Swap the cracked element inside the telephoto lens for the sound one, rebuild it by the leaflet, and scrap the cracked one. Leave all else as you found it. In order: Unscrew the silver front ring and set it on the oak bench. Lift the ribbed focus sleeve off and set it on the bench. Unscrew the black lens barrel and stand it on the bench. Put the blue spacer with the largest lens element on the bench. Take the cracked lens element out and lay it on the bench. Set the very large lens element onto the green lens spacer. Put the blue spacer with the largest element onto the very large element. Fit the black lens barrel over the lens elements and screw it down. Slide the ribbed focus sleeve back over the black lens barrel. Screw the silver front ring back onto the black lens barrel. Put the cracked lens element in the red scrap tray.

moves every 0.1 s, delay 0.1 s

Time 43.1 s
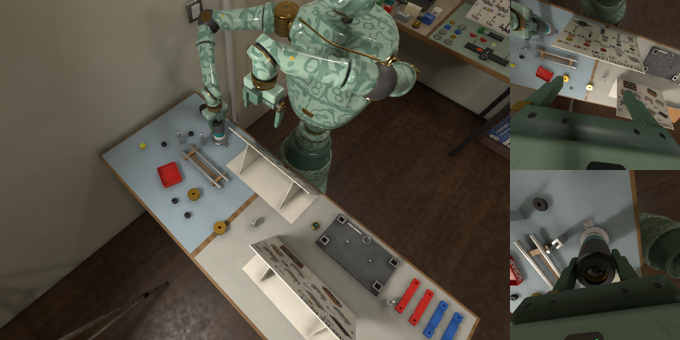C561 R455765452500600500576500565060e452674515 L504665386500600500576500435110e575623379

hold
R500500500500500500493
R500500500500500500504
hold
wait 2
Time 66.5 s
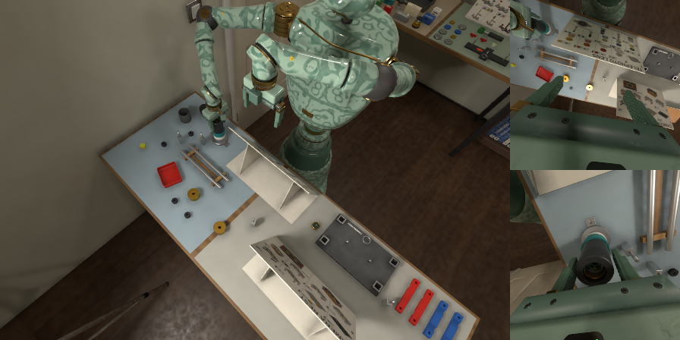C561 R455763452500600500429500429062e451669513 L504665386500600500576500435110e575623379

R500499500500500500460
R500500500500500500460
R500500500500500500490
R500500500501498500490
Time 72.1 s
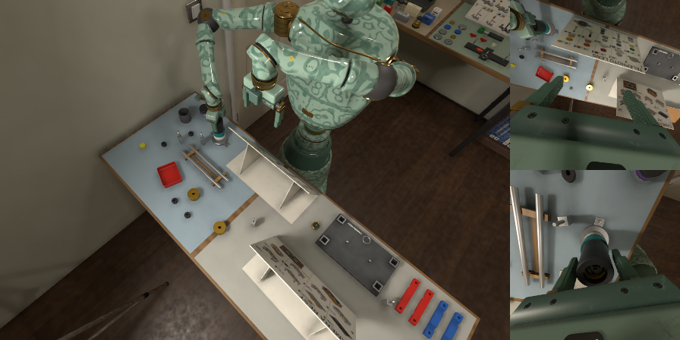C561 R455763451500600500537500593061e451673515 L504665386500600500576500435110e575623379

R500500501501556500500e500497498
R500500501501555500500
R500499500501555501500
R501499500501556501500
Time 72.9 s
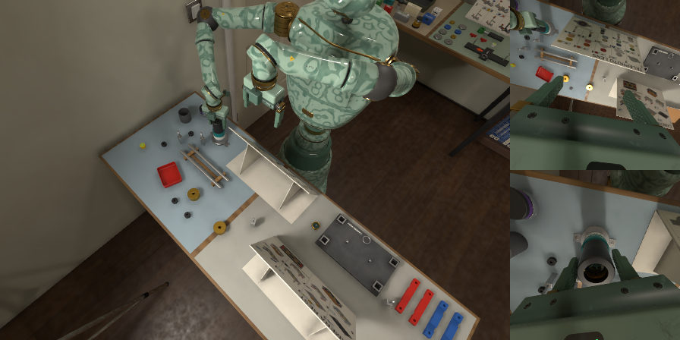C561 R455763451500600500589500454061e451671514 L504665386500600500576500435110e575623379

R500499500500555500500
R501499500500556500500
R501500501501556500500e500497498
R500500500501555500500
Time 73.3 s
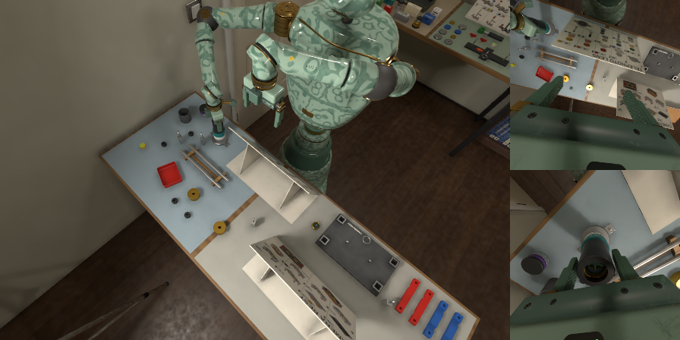C561 R455763452500600500526500403061e451670514 L504665386500600500576500435110e575623379

R500499500501555500500
R501500501500552500500
R500500500500546500500e499495498
R500500500500528500500
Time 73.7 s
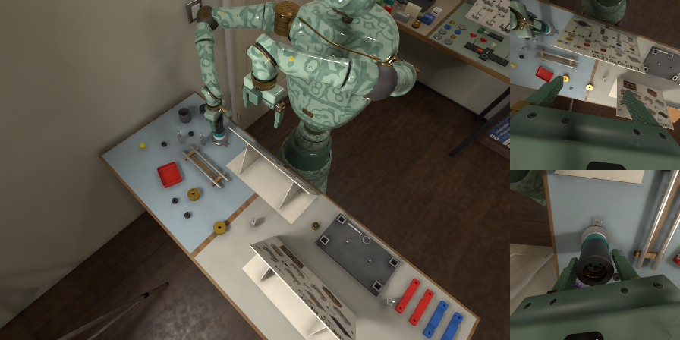C561 R455763452500600500450500413061e451669514 L504665386500600500576500435110e575623379

R500499500500510500500
hold
R501499500500499500460
R501499500500499500460
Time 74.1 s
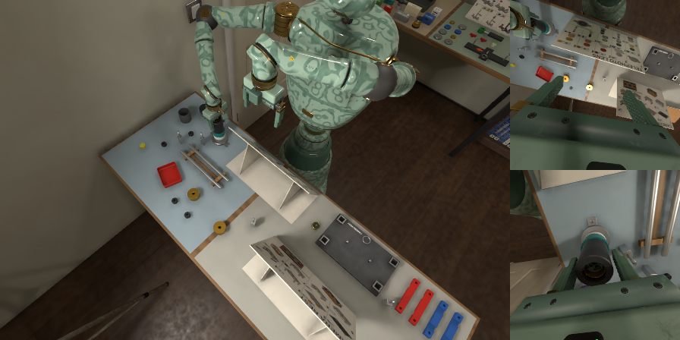C561 R455763452500600500436500423061e451668513 L504665386500600500576500435110e575623379

R501499500500500500460
R500500500500500500490
R500500500500497500490
R500499500500481500490
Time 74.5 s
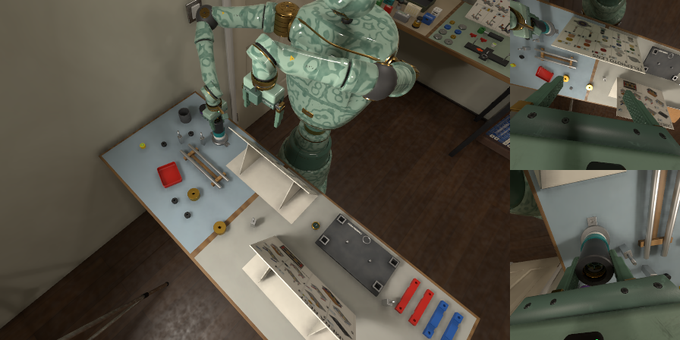C561 R455763452500600499437499423051e451668513 L504665386500600500576500435110e575623379

R500499500500464500500
R501499500500452500500
R501499500499447500500
R501499501499445500500
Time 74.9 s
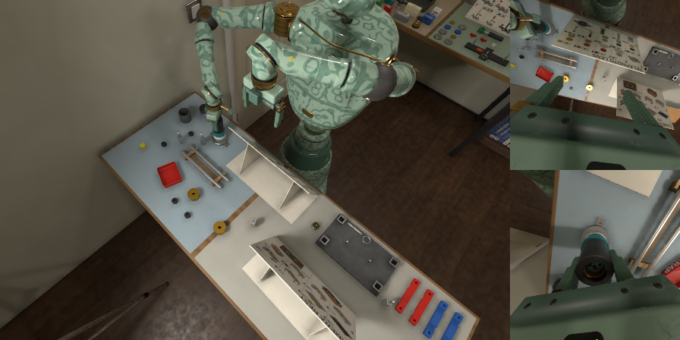C561 R455763451500600500488500401051e451669513 L504665386500600500576500435110e575623379

R501499501499444500500
R501499501499444500500e500499501
R501499501499445500500
R501499501499445499500
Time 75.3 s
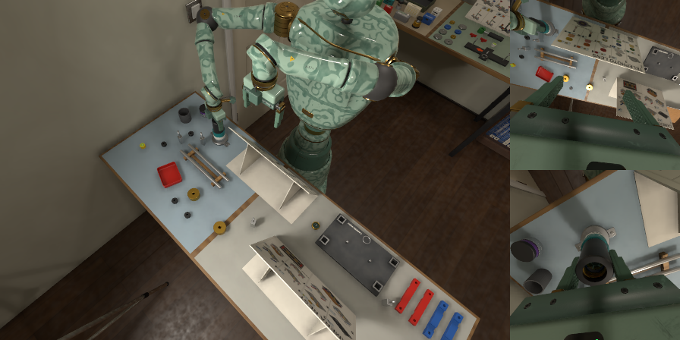C561 R455763451499600501565501424051e451670514 L504665386500600500576500435110e575623379

R500499501499445499500
R500499502498448499500
R500499501499456500500
R501498501500474500500
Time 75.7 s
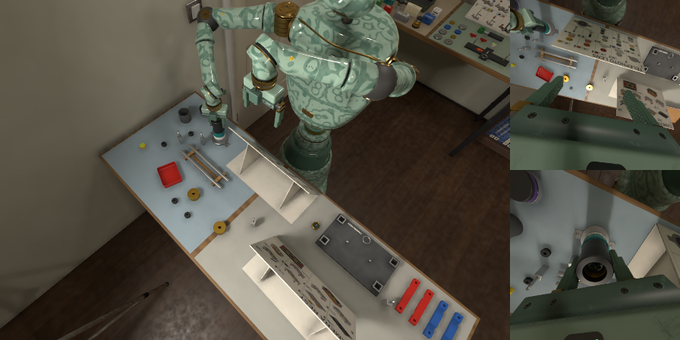C561 R455763451500600499600500492051e451671515 L504665386500600500576500435110e575623379

R500496501501490500500
hold
hold
hold
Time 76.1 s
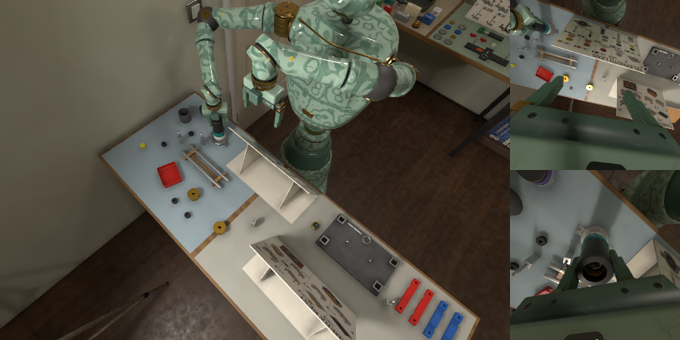C561 R455762451500600500600500508051e451671515 L504665386500600500576500435110e575623379

R501489500
R501478500
R501469500e500484508
R501464500e501483509
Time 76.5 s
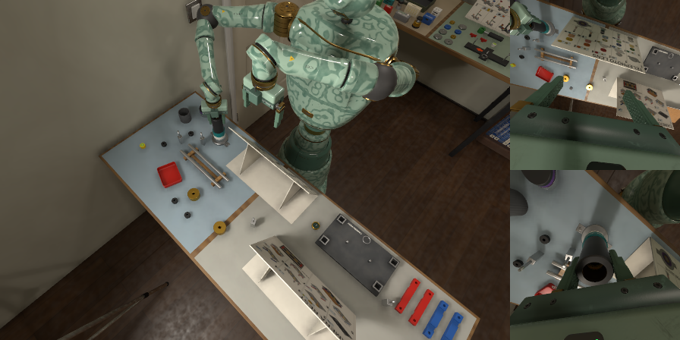C561 R455756452500600500600500508051e451669517 L504665386500600500576500435110e575623379

R501462500e501483509
R500463500
R500463499
R500462499
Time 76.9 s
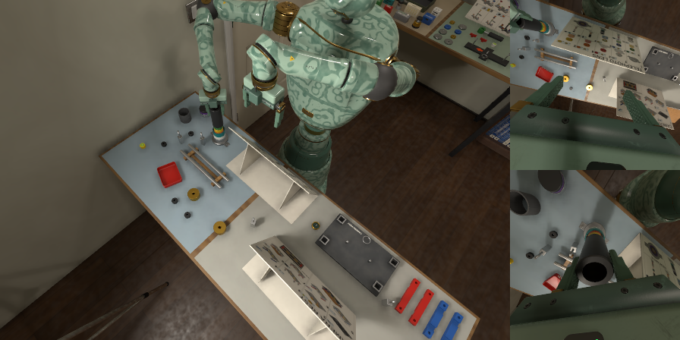C561 R455740452500600500600500508051e452662521 L504665386500600500576500435110e575623379

R496465501
R489471503
R476489505
R464508507
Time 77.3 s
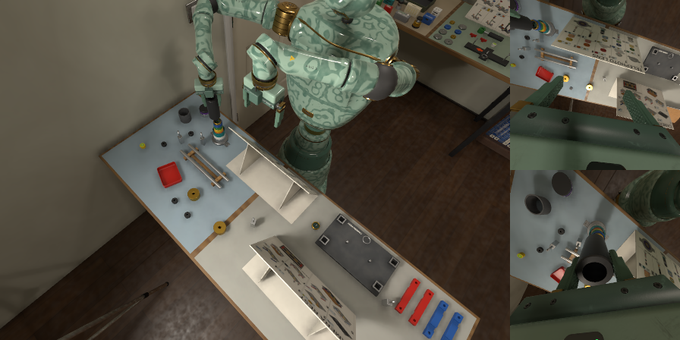C561 R452727452500600500600500508051e453658524 L504665386500600500576500435110e575623379

R457520508499499500500
R455525509499499501500
R455527511
R455527511
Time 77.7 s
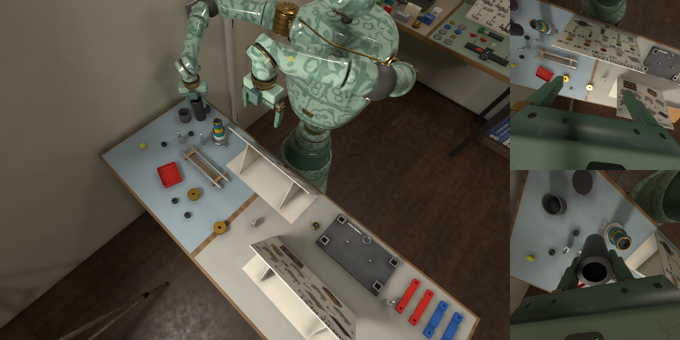C561 R433736456501600500600499509051e453661525 L504665386500600500576500435110e575623379

R454527510e497508485
R454527510500499501500e497510481
R454527509500499502500
R457529509500499502500
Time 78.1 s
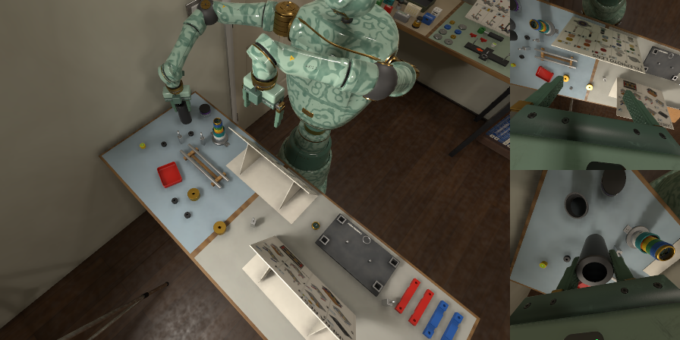C561 R414748461501600500600499509051e451666519 L504665386500600500576500435110e575623379

R467532507
R478536505
R489537503
R496534501
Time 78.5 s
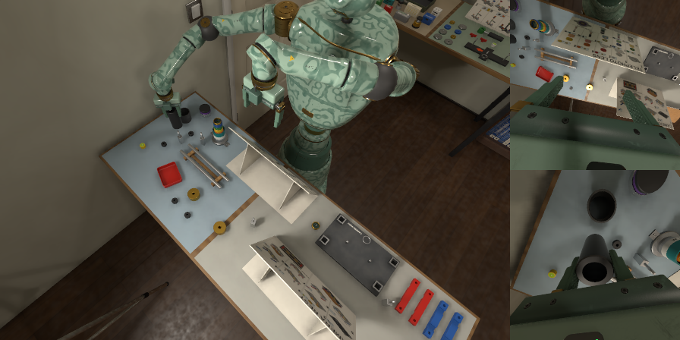C561 R402763463501600500600499510051e451676508 L504665386500600500576500435110e575623379

R500526500
R501516500
R500507501500500501500
hold
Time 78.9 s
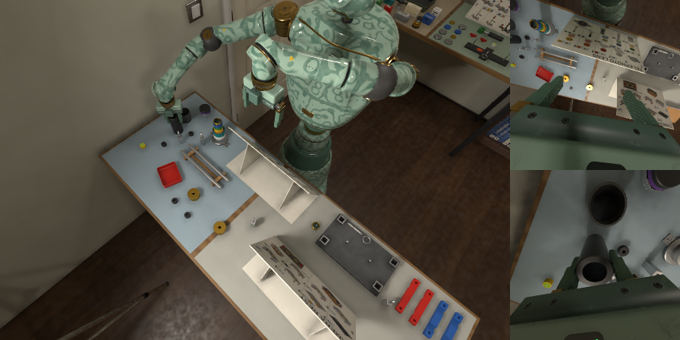C561 R401772463501600500600499510051e453684502 L504665386500600500576500435110e575623379

hold
hold
R500501500500500500514
hold
hold
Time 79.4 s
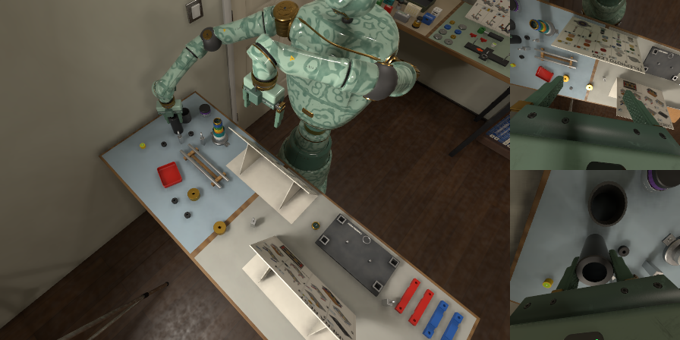C561 R401772463500600500600500510051e453684502 L504665386500600500576500435110e575623379

hold
R501498500
R501489500
R501479500
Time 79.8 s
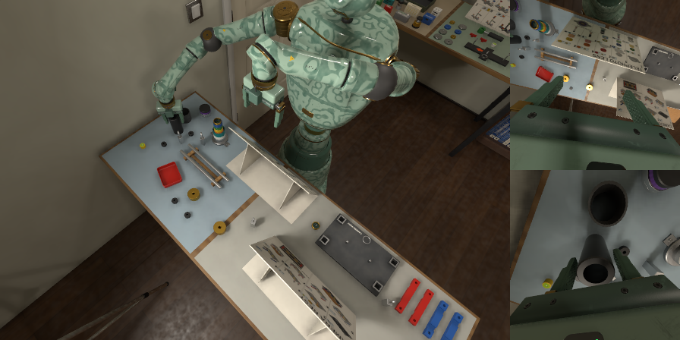C561 R401773463500600500600500510065e453684502 L504665386500600500576500435110e575623379

R501469500
R503462500e495474517
R511461498e496472520
R522466496500501499500
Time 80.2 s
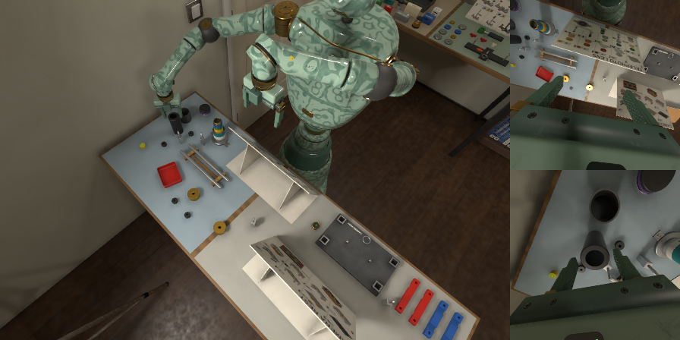C561 R401760463499600500600501510065e451676508 L504665386500600500576500435110e575623379

R535478493500502499500
R547489491500502499500
R553496490500502499500
R553498489500502499500
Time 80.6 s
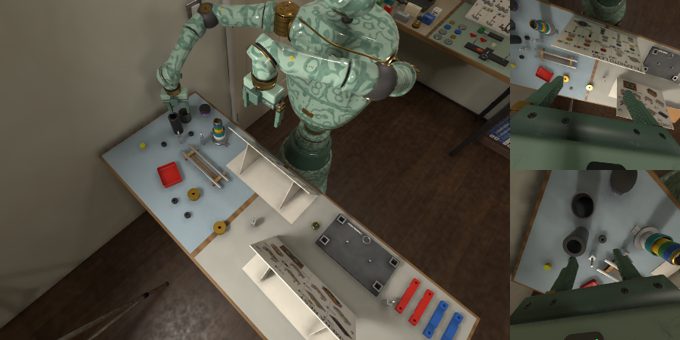C561 R415750460499600500600501508065e451668518 L504665386500600500576500435110e575623379

R553499489500503499500e501494506
R554499489501503499500e500494501
R553498489500502499500e499495495
R550499490500502499500e499498494
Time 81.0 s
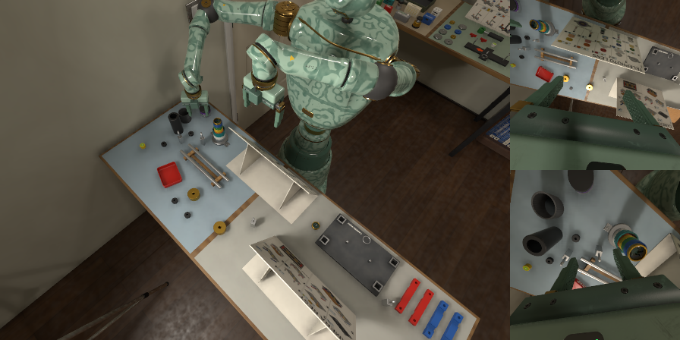C561 R437750456499600500600501504065e452665521 L504665386500600500576500435110e575623379

R540499492
R528499495500501499500
R514500497
R505500499
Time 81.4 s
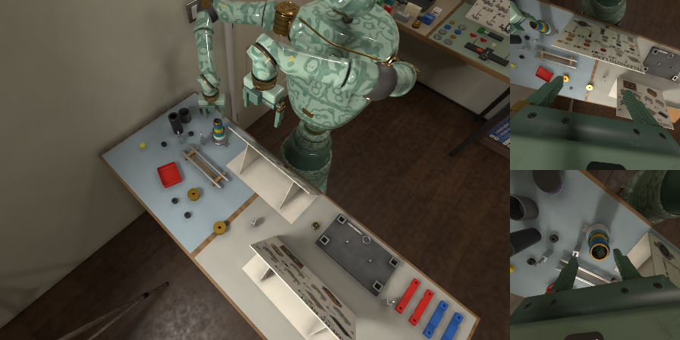C561 R454749452499600500600501502065e452665519 L504665386500600500576500435110e575623379

R502500500500500499500
hold
hold
R500509500
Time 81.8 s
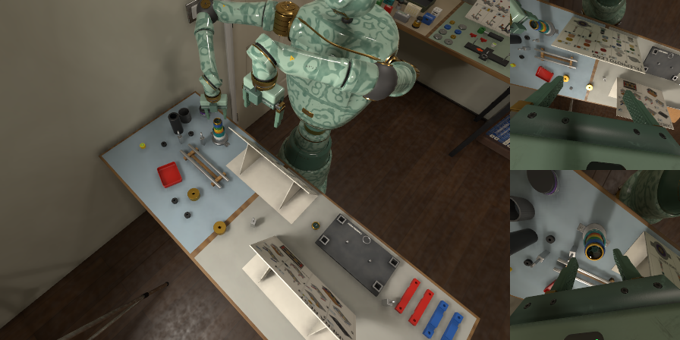C561 R455749452500600500600500501065e451665519 L504665386500600500576500435110e575623379

R500520501
R500524501
R500522501
R501513501
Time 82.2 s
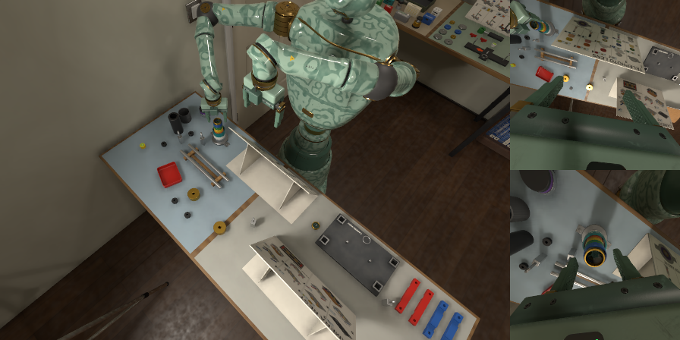C561 R455756452500600500600500501065e451668517 L504665386500600500576500435110e575623379

hold
hold
R500500500500500500494
R500500500
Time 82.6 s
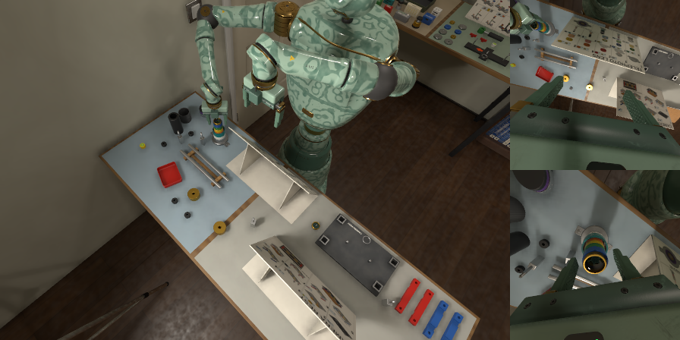C561 R455760452500600500600500501065e451669516 L504665386500600500576500435110e575623379

R500500500500500500494
hold
R501499500500500500494
hold
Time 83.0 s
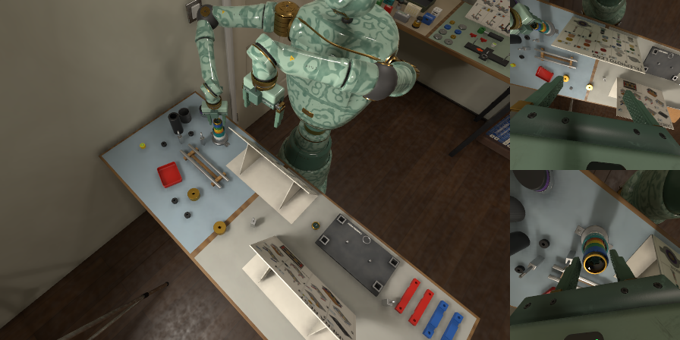C561 R455760452500600500600500501053e451670516 L504665386500600500576500435110e575623379

R500499500500500500494
hold
R500499501500500500494
hold
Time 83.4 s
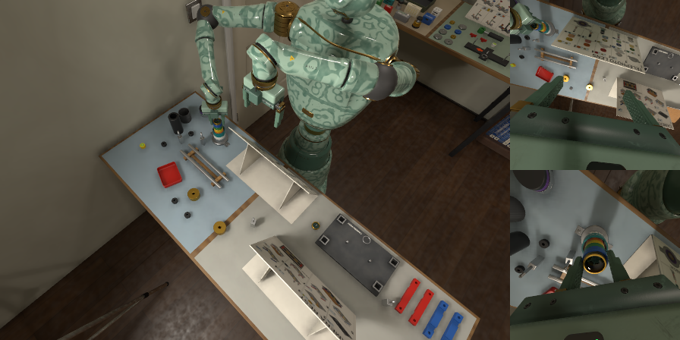C561 R455760452500600500600500501044e451669516 L504665386500600500576500435110e575623379

hold
R501500500
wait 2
R500489500
R500479501
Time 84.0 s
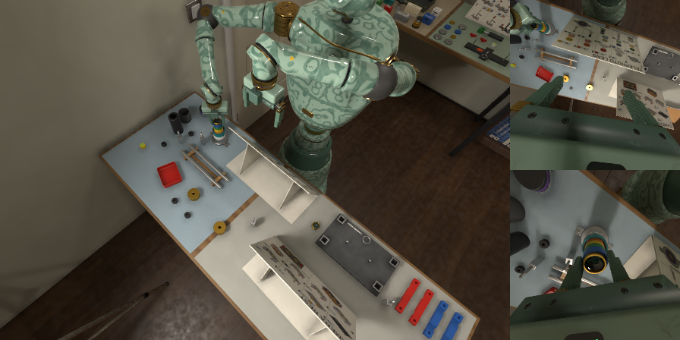C561 R455760452500600500600500502043e451669516 L504665386500600500576500435110e575623379

R500475508
R499479518
R497494532
R496511543
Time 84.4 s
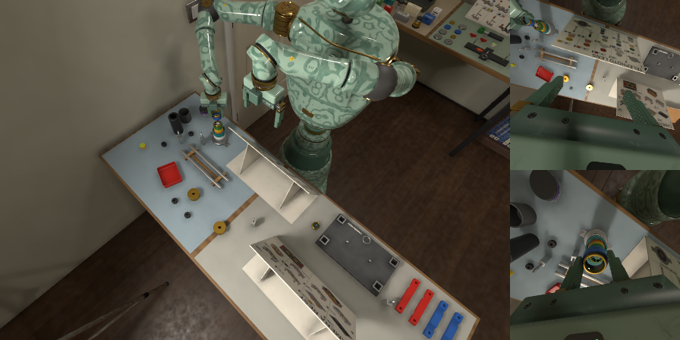C561 R455750457500600500600500501043e452666523 L504665386500600500576500435110e575623379

R495522546
R496527544
R497533531
R498539518
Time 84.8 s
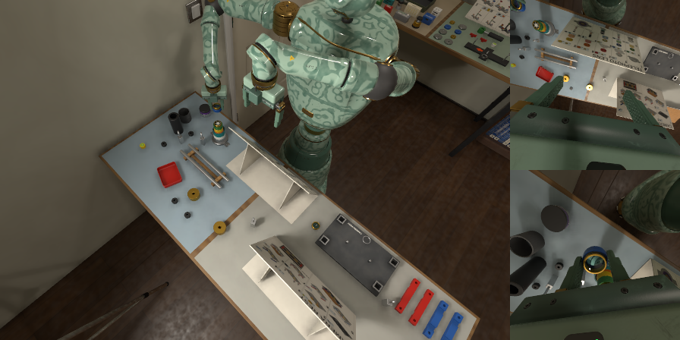C561 R453761476500600500600500501043e457669538 L504665386500600500576500435110e575623379

R499542507
R499543502
R500540501
R501535501
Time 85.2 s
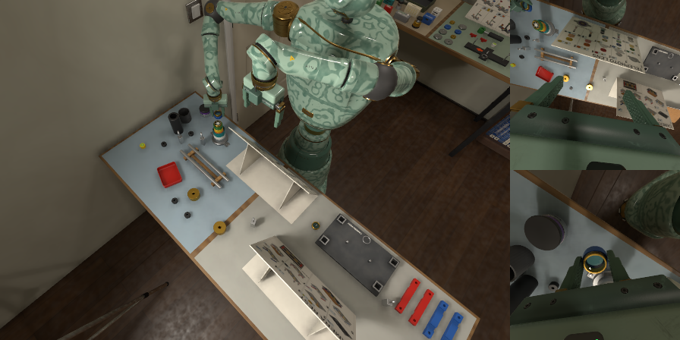C561 R452780479501600501600499502043e456674534 L504665386500600500576500435110e575623379

R501525500
R500515500
R500506500500500501500
hold
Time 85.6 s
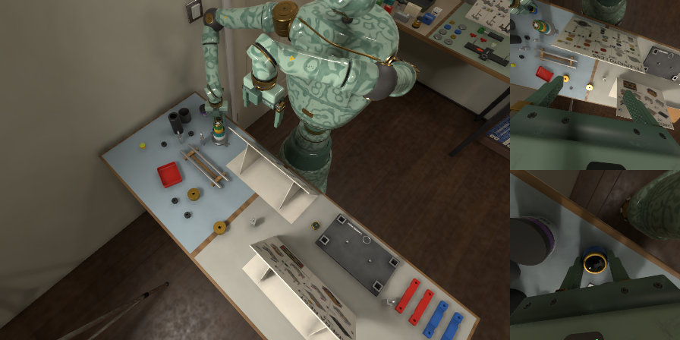C561 R452790479500600500600500502043e455680528 L504665386500600500576500435110e575623379

hold
R500500500500500500514
hold
hold
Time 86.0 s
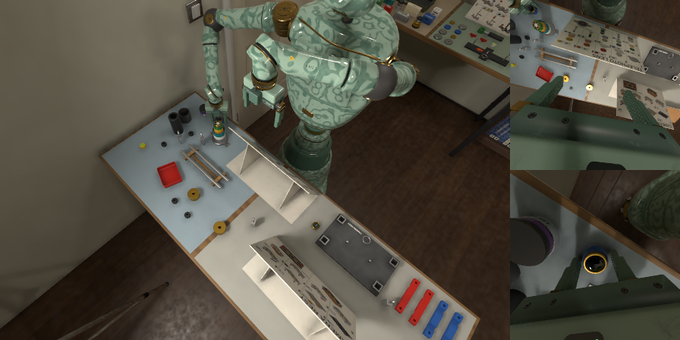C561 R452790479500600500600500502057e455680528 L504665386500600500576500435110e575623379

hold
R500497500
R500489500
R501478500
R501466500
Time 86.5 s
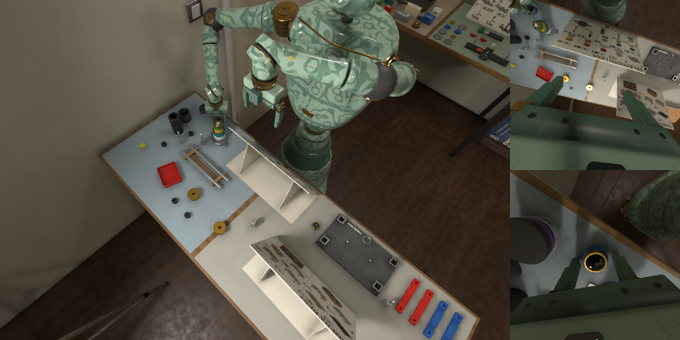C561 R452788479500600500600500502057e455679529 L504665386500600500576500435110e575623379

R501459499
R501457496
R502458491500499499497
R503464477500495499497
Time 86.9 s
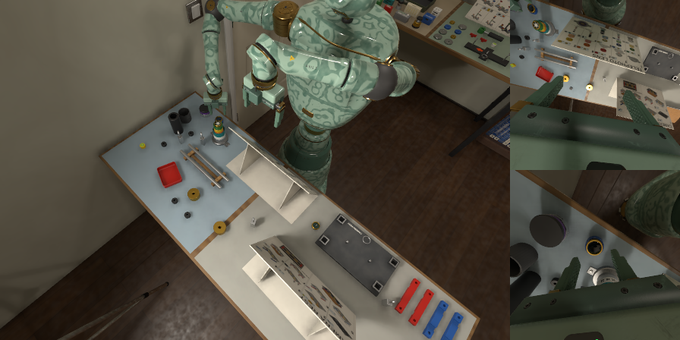C561 R452772478499600500600501502057e457673537 L504665386500600500576500435110e575623379

R504471462500491500500
R505477453500488500500e487494463
R505481452500488500500e488494459
R504486461500490500500e491494464
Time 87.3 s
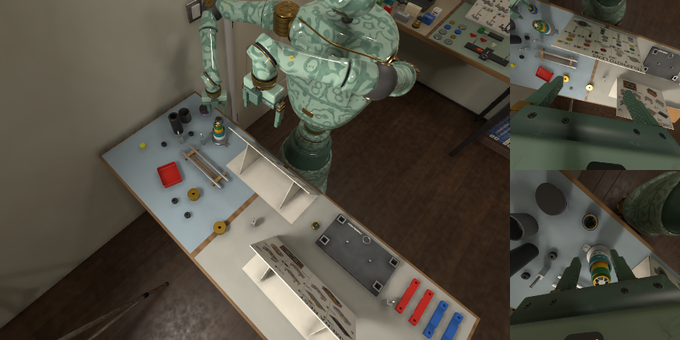C561 R454758464500600500599500513054e454670530 L504665386500600500576500435110e575623379

R504490473500493500500e495497475
R502494487
R501498496
hold
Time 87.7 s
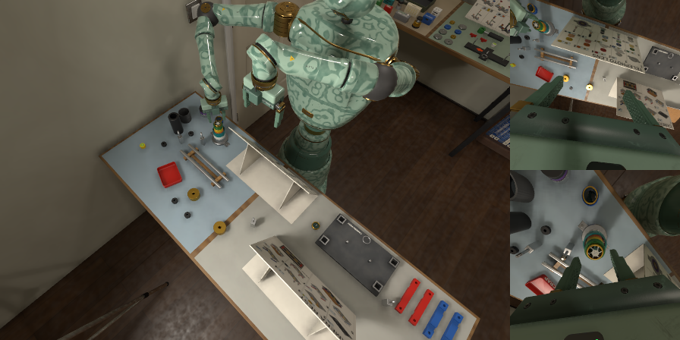C561 R455754452500600500597500524054e451668518 L504665386500600500576500435110e575623379

hold
hold
R500506501
R500513501
